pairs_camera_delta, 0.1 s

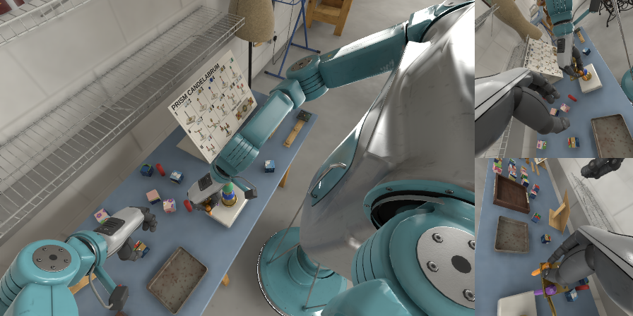R -85 136 681, 3 56 83, -96 26 -14, 5, tips 15 33 125, 16 60 126, 7 45 65. L -200 173 508, 3 56 83, -21 81 -54, 40, tips 15 -19 124, 24 -74 126, 6 -74 125. Base. Camera 875, -3 -56 -83

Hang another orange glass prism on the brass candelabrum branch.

R: position x=+0 y=+0 z=+0 grip=+2 thumb thumb_x=+0 thumb_y=-2 thumb_z=+0 index index_x=+0 index_y=+2 index_z=+0 middle middle_x=+0 middle_y=+0 middle_z=-1 | L: position x=+0 y=+0 z=+0 grip=+1 thumb thumb_x=+0 thumb_y=+0 thumb_z=+0 index index_x=+0 index_y=+0 index_z=+0 middle middle_x=-1 middle_y=+1 middle_z=+0 | base forward=+0 left=+0 turn_left=+0.0
